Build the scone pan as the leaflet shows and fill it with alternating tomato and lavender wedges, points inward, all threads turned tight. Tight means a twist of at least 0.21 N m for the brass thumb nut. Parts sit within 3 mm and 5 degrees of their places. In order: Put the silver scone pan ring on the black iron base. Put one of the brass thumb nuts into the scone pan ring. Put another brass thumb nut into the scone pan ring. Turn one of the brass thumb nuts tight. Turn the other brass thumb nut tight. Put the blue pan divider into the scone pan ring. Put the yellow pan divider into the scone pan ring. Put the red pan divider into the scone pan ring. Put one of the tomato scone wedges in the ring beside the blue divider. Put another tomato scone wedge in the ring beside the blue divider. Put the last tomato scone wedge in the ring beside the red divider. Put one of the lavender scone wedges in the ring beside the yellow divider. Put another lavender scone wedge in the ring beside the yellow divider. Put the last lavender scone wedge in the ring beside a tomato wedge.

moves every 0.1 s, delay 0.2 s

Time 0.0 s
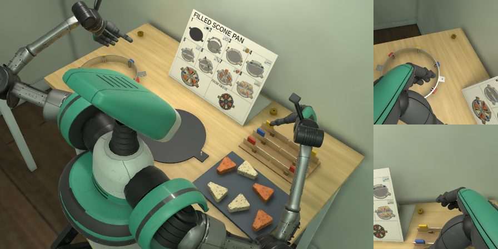C548 R582725463459567561583500556096t515488623i521606624m504606625r487607622l472604602e560750358 L445713545572568513553457427096t515512623i521394624m504394625r487393622l472396602e360705475

hold
Lm500502500
Li498500500m500519499r500511501l500502501
Li496500500m500544485r500542494l502524507
Li495500500m502555462r502563467l506554496
Lm502541456r503551448l507561468
Li498500500m502518469l505539455
Ll501511465
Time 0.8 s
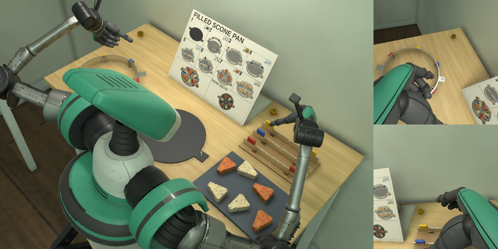C548 R582725463459567561583500556096t515488623i521606624m504606625r487607622l472604602e560750358 L445713545572568513553457427073t515512623i516395624m505452591r489457591l477450598e360705475

Lm500501494l500499484
Lm500500495r500499495l500499494
Rm500498500
Ri498500500m500481499r500489501l500498501
Ri496500500m500456485r500458494l502476507
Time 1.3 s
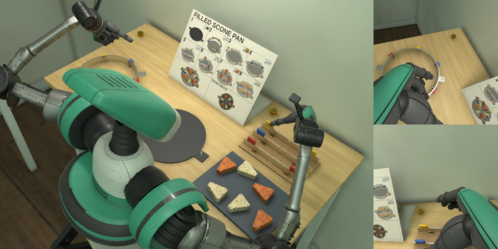C548 R582725463459567561583500556096t515488623i521606624m504606625r487607622l472604602e560750358 L445713545572568513553457427072t515512623i515395624m506457574r490460567l478461560e360705475

Ri495500500m502445462r502437467l506446496
Rm502459456r503449447l507439468
Ri498500500m502482469r502477457l505461455
Rl501489465
Rm500499494r500500496l500501484
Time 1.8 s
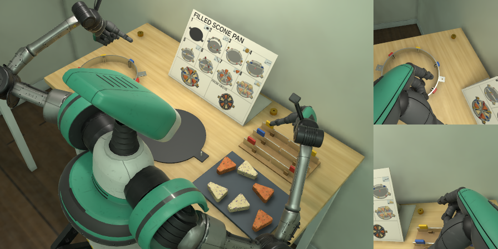C548 R582725463459567561583500556072t515488623i516604624m506545585r490540580l478541586e560750358 L445713545572568513553457427072t515512623i515395624m506457574r490460566l478461560e360705475

Rm500500495r500500498
Rr500501495l501500497 B498502502
Rr500500498 B494506507
Rr500500498 B489511514
Rr500500499 B484516521
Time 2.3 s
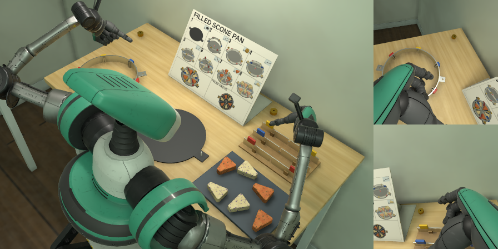C548 R582726463458567561583500556072t515488623i515605624m506543574r490540567l479539560e559750359 L444713545572568514554457427072t515512623i515395624m506457574r490460566l478461560e360705475

B478522527
B473526533
B470529537
B467532541
B464534543
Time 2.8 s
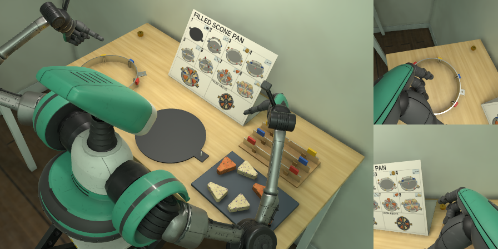C548 R559725478452567557577500564072t515488623i515605624m506543574r490540567l479539560e549750370 L414713546571568521561457433072t515512623i515395624m506457574r490460566l478461560e340705469

B463534545
B464535545
B465534544
R501500500 B466532541
B469529538
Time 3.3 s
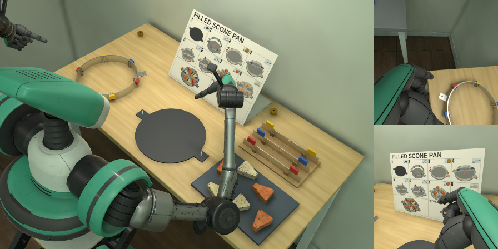C548 R518725497444567548565500576072t515488623i515605624m506543574r490540566l479539560e526750388 L364713539566568532571457444072t515512623i515395624m506457574r490460566l478461560e304705452

B473526533
B478522528
B483518522
B488512515
B494506507
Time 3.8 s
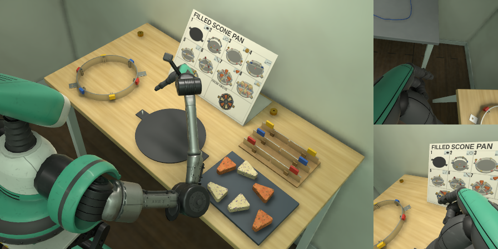C548 R485725506438567541555499584072t515488623i515605624m506543574r490540566l479539560e506750401 L326713529562567540577457453072t515512623i515395624m506457574r490460566l478461560e277705434

hold
hold
hold
hold
hold
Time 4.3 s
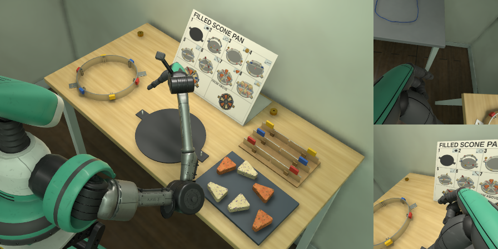C548 R480725508437567540553500585072t515488623i515605624m506543574r490540566l479539560e501750403 L321713527561568541578457455072t515512623i515394624m506457574r490460566l478461560e271705430

hold
hold
L501500501
R499501502502499498500t500506501i500495501 L502502504503503502500t500494501i500505501
R497502505504498497500t500511501i500489501 L504504508505506504500t500489501i500511501
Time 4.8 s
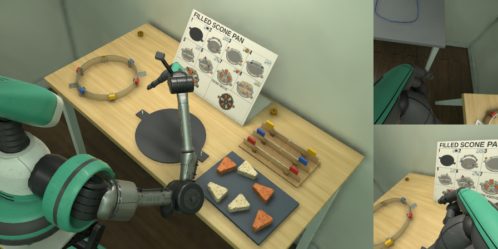C548 R480725507437567540553500585072t515488623i515605624m506543574r490540566l479539560e501750403 L321713528561568541578457455072t515512623i515394624m506457574r490460566l478461560e271705430

R496504507505498496500t500512501i500488501 L507506513508509506500t500488501i500512501
R496505508506498494500t500513500i500487500 L509508517510511508500t500487500i500513500
R496506509507497493500t500513500i500487500 L510509518511512508500t500487500i500513500
R495506510508497493500t500513500i500487500 L510509518511512508500t500487500i500513500
R494506511508497492500t500513500i500487500 L510508518511512509500t500487500i500513500
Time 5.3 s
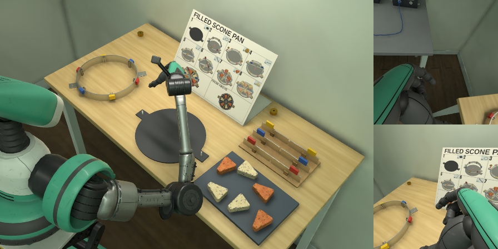C548 R479727511442569543550488586048t515503624i516589625m506543574r490540566l479539560e500752403 L324716534560569541574472439048t515497624i516411625m506457574r490460566l478461560e271706431

R494507511508496492500t500512500i500488500 L510509518512512509500t500488500i500512500
R495507511508496492500t500510500i500490500 L511509517512513508500t500490500i500510500
R495507510508497492500t500508500i500496500 L512509516511513508500t500492500i500504500
R494506510507497492500t500502500i499497500 L513509516511512509500t500498500i500503500
R493507510507496491500t500503500 L513509516511512509500t500497500i499502500e499504511
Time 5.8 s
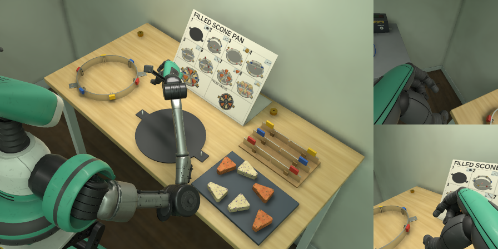C548 R476731517449570550541469586020t515522624i516571625m506543574r490540566l479539560e498755403 L330721544559570541559497419020t515478624i516429625m506457574r490460566l478461560e271707434

R493507510507496491500t501507498i501491498r500500499l500501499 L513509515511513508500t500493498i500509498r500500499l500500499e500505511
R493507510506496491500t500501500i500499500l500501500 L514509515511513508500t500499500i500501500
R493507509506496491500t500506499i501494499l500500499 L514509515511513508500t501493499i501506499
R493506509506496491500t500513497i501488497m500500497r500500497l500500498 L514509515511512508500t500502501i500497501
R493507509506496491500t499498501i499502501m500500501r500501500l500500501 L514509513511512509500i499498501r500500501
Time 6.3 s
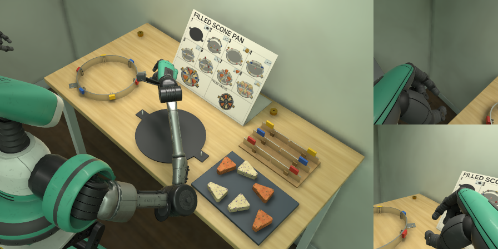C548 R473735523457572555527452584013t516527624i516566625m506543574r490540566l479539559e496757404 L337726552557571541537523410013t515473624i516434625m506457574r490460566l478461559e271709440

R493506509506496490500m500500501r500500501l500500501 L515509512510513509500
R493506509505496490500t500491502i499509502r500500502 L515509512510513508500t500502500
R492507509505496490500 L516508512510513508500
R492507509504496490500e504492502 L516509511510513508500
R492507509504495490500e509486501 L516509511510513508500
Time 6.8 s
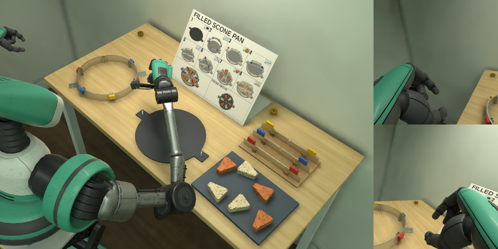C548 R469738528466573560511440579014t515526625i515567626m506543574r490540566l478539560e495758406 L345731560555573541509544411015t515474624i515432626m506457574r490460566l478461559e271709448

R493506508504495490500e509485502 L516509511511513508500
R493507508504496490500e507487503 L516508510510513508500
R494505507503497491500e506488503 L513507509508511507500
R495505505502497493500e505490503 L511506507507509506500
R495504504502497494500e504491503 L509505506507508505500
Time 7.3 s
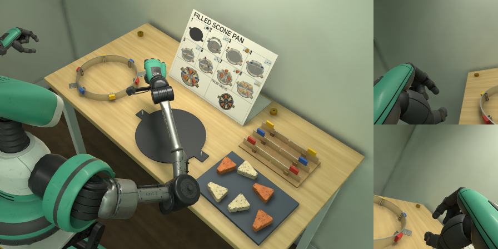C548 R465742533475574563493434575015t515526624i515568625m506543574r490540566l478539560e498752407 L354736566554574541480559422015t515475624i515432626m506457574r490460566l478461559e274707458

R494504505502496493500e504489504 L510505506507509506500
R493505506502496492500e505484506 L512506506507510507500
R493506507502496491500e507478507 L515508507508512507500
R492506508502496490500e508473508 L516509508509513508500
R492507508501495489500e506471510 L516510508509514508500
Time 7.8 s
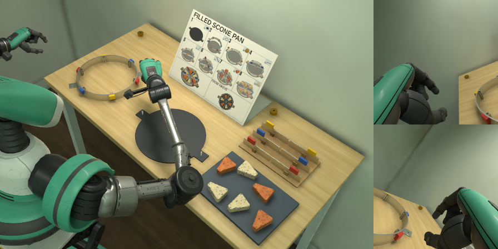C548 R462745536482575564479434572015t515526624i515568625m506543574r490540566l478539560e501745409 L361739569552575542459565436015t515475624i515432626m506457574r490460566l478461559e279699467

R492507507501495489500e504471510 L516510507509514508500
R492506507501495489500e502471511 L515510507509513509500e514499520
R491507507500495490500e500471512 L514509507509513509500e518493521
R491507507500495490500e498470513 L515509507509514508500e520491521
R492506507500495489500e496470514 L515509507509514508500e521492521
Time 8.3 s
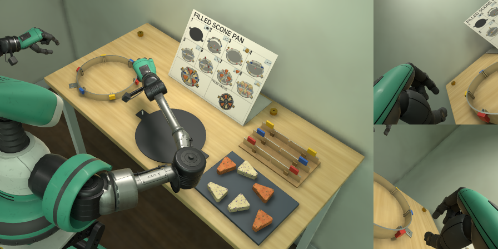C548 R457750541492576564457439567015t515526624i515568625m506543574r490540566l478539560e503727416 L370745574550576541433564463015t515475624i515432626m506457574r490460566l478461559e288696480

R492506507499495489500e494469515 L514510507509514508500e524490520
R491506507499495490500e491469516 L514509506509514508500e526491520
R491507507499495490500e488468516 L515509506509514508500e525494518
R491506506499494489500 L515508506509514509500
R492506506498494489500 L514509506509514509500
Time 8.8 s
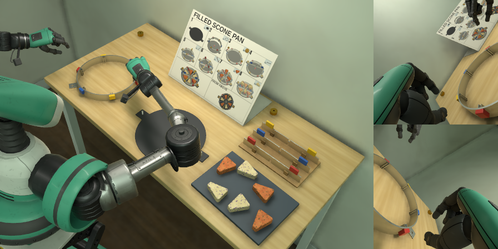C548 R454753545501577563442449563015t515526624i515568625m506543574r490540566l478539560e501714422 L377750577549577541418557491015t515475624i515432626m506457574r490460566l478461559e299692490

R492507506498495490500 L513509506509514508500
R492506506497495490500e473467518 L512509506509514508500
R492507505497495490500e469469517 L512509507508513508500
R493507505497495490500e469476517 L512509507508514509500
R493507505498495491500e473484514 L512507507509514508500
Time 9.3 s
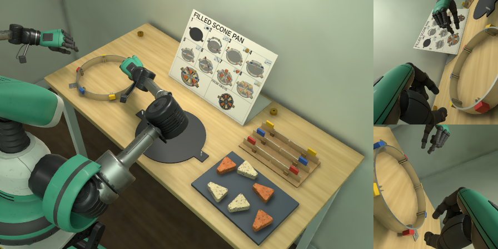C548 R449758548510579561425466557015t515526624i515568625m506543574r490540566l478539560e486693434 L386756581547578541412540525015t515475624i515432626m506457574r490460566l478461559e316692500

R494510503497496492500e480493511 L511511505508513508500
R495510503498497494500e487499508 L510513505507512507500
R497510502499498496500e493502505 L509513505505509506500
R497510501499499497500e497505504 L506514503503506504500
R499507500e500505502 L502511501502503502500
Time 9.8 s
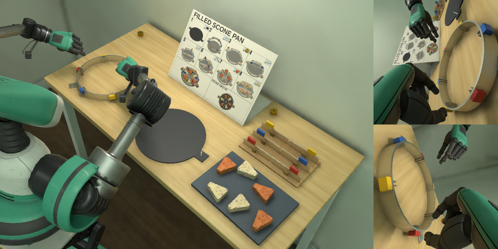C548 R447762551516579559418477553015t515526624i515568625m506543574r490540566l478539560e477689439 L391761584546579540416524549015t515475624i515432626m506457574r490460566l478461559e327696505

R499503500 L500505500
hold
hold
R500500499
hold
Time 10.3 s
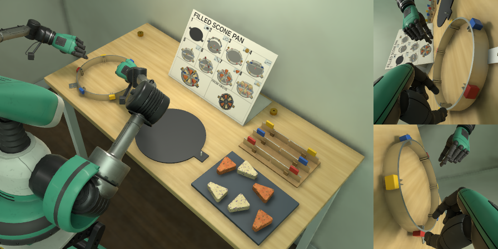C548 R446765551517579558418479553015t515526624i515568625m506543574r490540566l478539560e476690440 L392765585546579541417521552015t515475624i515432626m506457574r490460566l478461559e331700507

R500501500t500504500i500497500 L500501500t500497500i500504499
R499506500t500506500i500495500 L500506500t500495500i500507499
R499511500t500506500i500495500 L500511501i500506500
R499517500t500505500i500495500 L500517501t500496500i500504500
R499520500t499504500i500495500 L500520501t500496500i501504500
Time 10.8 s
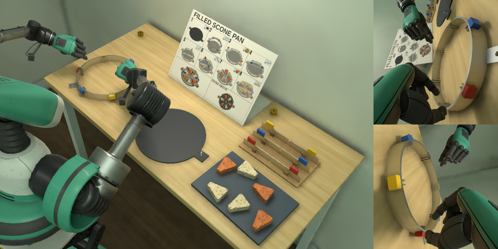C548 R446768551517579558418479553008t515531624i516564626m506543574r490540566l478539560e477693441 L392768585545579541417521552009t515471624i515437625m506457574r490460566l478461559e332701508

R499520500500501500500t499504500i500495500 L500521501i501505500
R499517500t500505500i501494500 L500518501t500496500
R500513499t500505500i500494500 L500514500t500496500i500505500e508508502
R500509499t500505500i500494500 L500509500t499496500i500505500e512502501
R500504500t500505500i500496500 L500504500t499496500i500505500e510500501
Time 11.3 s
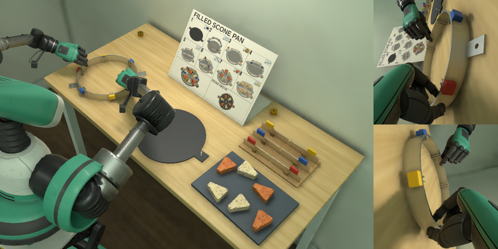C548 R445777551518579558418479554000t515537625i516557626m506543574r490540566l478539560e480701441 L392777586546579540417521552001t515466624i516443626m506457574r490460566l478461559e334707509

Rt500502499i501496498 Lt500496500i500500499
R500500500t501509496i502487495m500500499r500500498l501500499 Lt500496500i500499499
Rt502517492i504480491m500500497r500500497l501500497 Lt500495500
Rt503521490i505477489 Lt501497499i501506499r500500499
Rm500500497r500500497l501500497 Lt501489495i502515495m500500498r500500497l501499498
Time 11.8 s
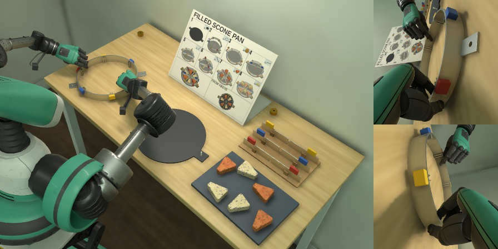C548 R445779551518579558418479553000t515541624i516554626m506543574r490540565l479539559e480704442 L392779586546579540417521552000t515460624i516444625m506457574r490460566l478461559e337708509

Rm500500497r500500497 Lt502482492i504523491m500500497
Rt502520492m500500497l501500498 Lt503480491i505523489m500500497r500500497l501499497
Rm500500497r500500497l500500498 Lm500500497r500500497
Lt503480491i504522490m500500497r500500497l500500498
R501498499m500500497r500501497l500500498 L499498500m500500497r500500497l500500498
R501495499 L499495500m500500497r500500497l500500498
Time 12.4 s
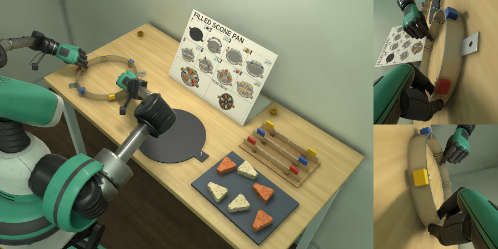C548 R445779551518579558418479553000t515542624i516553625m506543567r490540560l479539554e480704442 L392779586546579540417521552000t515458624i516447625m506457569r490460562l479460556e337708509

R501489500m500500497r500501498l500501498 L499490500
R500481500 L499481499i504523489m500500497r500499497l500499498
R499473498 L499473498
R497466495t503519491m500501498r499501499l500501499 L497466496m500500497l500499498
R493462492 L493461493m500499498r499499499
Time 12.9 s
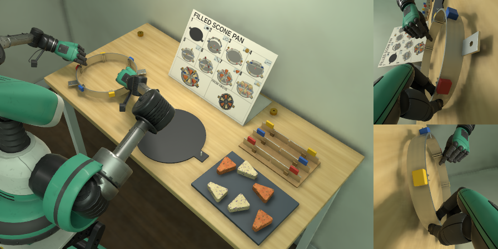C548 R445773551518579558418479553000t515542624i516554626m506544564r490541557l479540552e479700441 L392774586546579541417521552000t514458623i516446626m506456566r490459558l479459553e336705509

R487459487 L488458487
R483460483r500502499l500501500 L483460482
R483465482 L483465482500501500500t505481492m500499499r500499499l500499499
R486473485 L485472485
R492485492 L492485491
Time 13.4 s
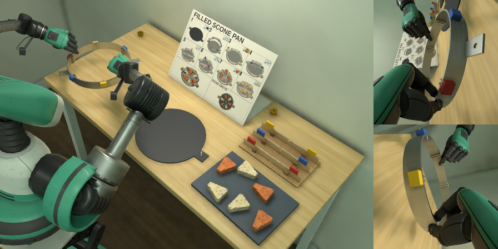C548 R439752544518579558418479553000t515542623i516553625m506545563r490543556l478542551e475679434 L385752579546579541417521552000t513458623i516447625m506455563r490458556l478458551e326686501

R498496497 L498495497
hold
hold
hold
L499498498
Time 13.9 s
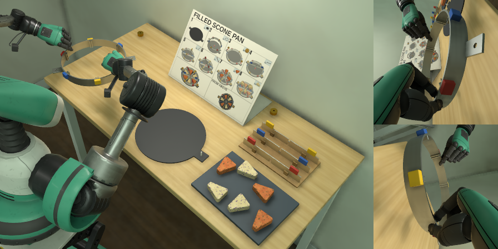C548 R437749542518579558418479554000t515542623i516553625m506545563r490543556l478542551e474675432 L383749577546579541417521553000t514458623i516447625m506455563r490458556l478458551e324683499

R499497499
R499497499
Lt506481492r500499500
hold
hold
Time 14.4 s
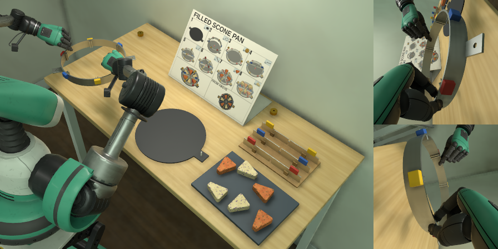C548 R437748542518579558418480553000t515542623i516553625m506545563r490543556l478542551e474675432 L383749577546579540417521553000t514458623i516447625m506455563r490457556l478458551e324683499

B500500497
B501500488
R500499499 B503500474
B504499459
B506498447
B507498438
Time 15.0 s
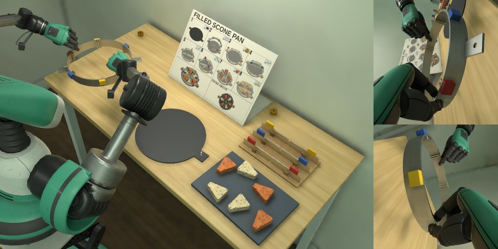C548 R444748539521579557421480558000t515542623i516553625m506545563r490543556l478542551e475675429 L393748577548579538421521557000t514458624i516447625m506455563r490457556l478458551e328683502

B507499431
B507499428
B508498429
B507498432
B506498439
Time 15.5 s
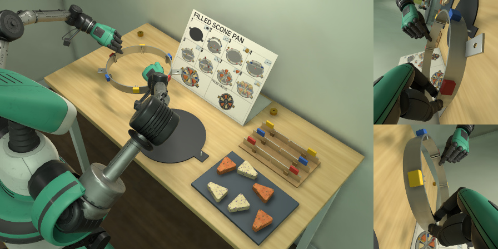C548 R484748521536579549440480577000t515542623i516553625m506545563r490543556l478542551e484675405 L445748571556579523439521576000t514458624i516447625m506455563r490457556l478458551e364683517

B505499449
Lt507481492 B504499461
B503500475
hold
L499499501500500499500
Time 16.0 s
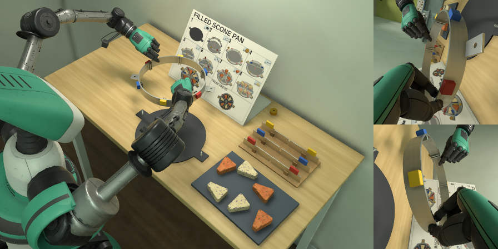C548 R506748504543579542454479586000t515542623i516553625m506545563r490543556l478542551e485675390 L476748560559579514453520586000t514458624i516447625m506455563r490457556l478458551e387683520

Rt504520492
L499498499
hold
hold
hold
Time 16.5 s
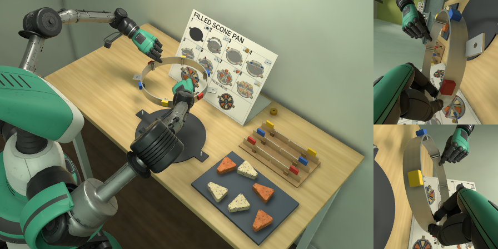C548 R506748504544579542454479586000t515542624i516553625m506545563r490543556l478542551e485675390 L476748560560579513453521586000t514458624i516447625m506455563r490457556l478458551e387683521

R498499498 L499499498
R493501489500502500500 L497500491500502500500
R486503478500504500500 L494502482500504500500
R479505466500506500500 L492504472500506500500
R475506458500508500500 L492505465500508500500
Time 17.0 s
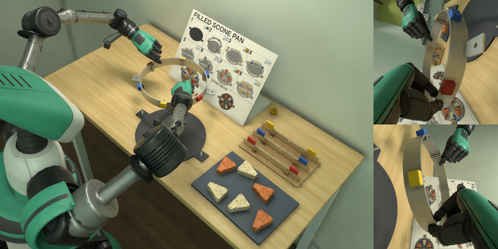C548 R504749501545580541456480587000t515542624i516553625m506545563r490543556l478542551e487676387 L475749558560579512455521587000t514459624i516447625m506455563r490457556l478458551e386682520

R473507454500510500500 L494507462500510500500
R472508453500511500500e510514465 L497508461500512500500
R475510454500513500500e505510474 L504510462499513500500
R479512457500514501500 L512511464499515500500e514507502
R486514463499515501500 L520513469500516501500e522514504
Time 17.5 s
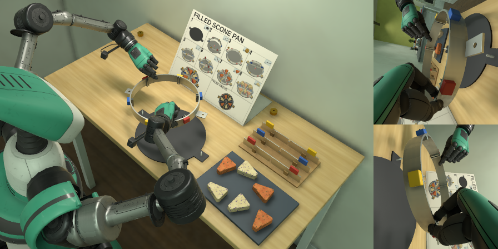C548 R490753475552579532475479594000t515541624i516553625m506545563r490543556l478542551e499688362 L474754536562579500473521594000t514459624i516447625m506455563r490457556l478458551e382678519

R493515470499515500500 L526514475500515500500e532517502
R498516480499512500500 L526515482499512500500e533518500
R501517488499509500500 L522515488499509500500e525523503
R501514495499506500500 L514513494500505500500e514518503
R499511499 L506510498500502499500
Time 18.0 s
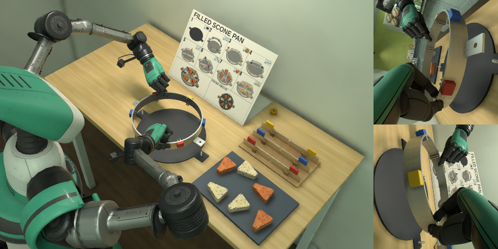C548 R487761460558579519497479598000t515541624i516553625m506545563r490543556l478542551e501693360 L486762524559579485497521598000t515459624i517448625m506455563r490457556l478458551e397688520

R499506500 L501504500500501499500
Lt508480492i504521490
R500500500500500500500
hold
R500500500 L500500500
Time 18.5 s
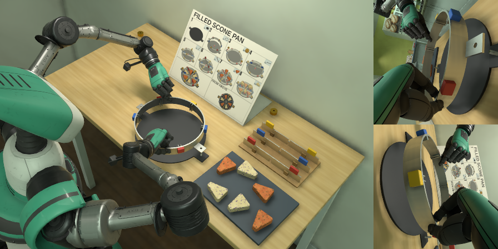C548 R487764459558580517500479598000t515541624i516553625m506545563r490543556l478542551e501695361 L488765523559579483500521598000t515459624i517448625m506455563r490457556l478458551e399691520

R500504501 L500503500
R500508501501500500500 L501506501501500499500
R501510502 L502507501
R501510502501500499500 L501507501
L500504501
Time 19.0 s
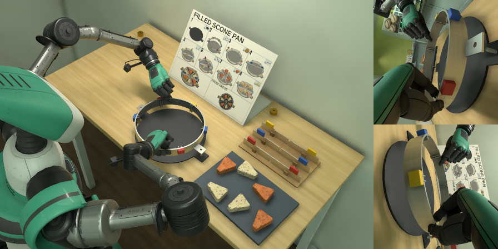C548 R488767460558579517500479598000t515541624i516553625m506545563r490543556l478542551e502696362 L488767524559579484500520598000t515460624i517448625m506455563r490457556l478458551e400692521

R499501500
hold
hold
Rt505520491i504479490
hold
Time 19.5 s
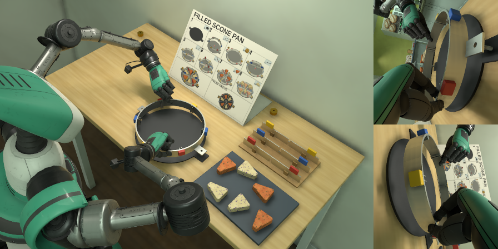C548 R488769460559579518500478598000t515541624i516553625m506545563r490543556l478542551e502698363 L488769524559579484500520598000t515460624i517448625m506455563r490457556l478458551e401693521

R500500500
R501500500
hold
hold
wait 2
R499499500 L500500499500500499500
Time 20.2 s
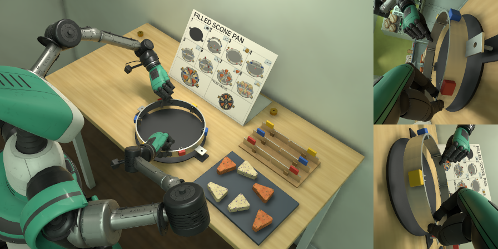C548 R488770460559579518500478598000t516542624i517553625m506545563r490543556l478542551e502698363 L488769524559579484500520598000t515460624i517448625m506455563r490457556l478458551e401693521

R499499500500500499500
R498500500 L499501499
R498501500499501499500 L499502499500500499500
R499502500 L499503499
R500503500 L500503499
R500504500 L500504499
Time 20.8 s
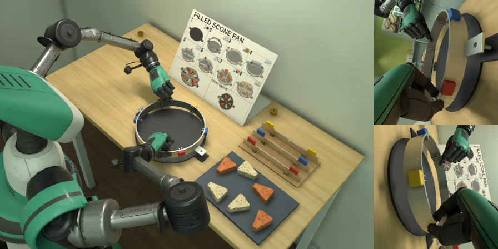C548 R488770460560578516500479598000t516541624i517553625m506545563r490543556l478542551e502699365 L488770524561578484500520598000t515460624i517448625m506455563r490457556l478458551e400694521

R499505499 L500504499
R499504500 L499504499
R498504501501499500500e497490509 L499504500
R498504501e488467522 L499504500
R500503500500500500500e482459527 L499504499
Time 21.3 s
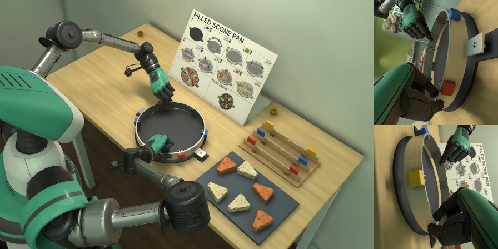C548 R488772460560578516501479598000t516541624i517553625m506545562r490543556l478542551e503700366 L488772524561578484500520598000t515460624i517448625m506455563r490457556l478458551e401695521

R502500500499501499500e484466521 L500502499t509480491
R501502499e488481516 L500505499
R501501500e490485513 L501503499
R500501500e493490509
Re496496505
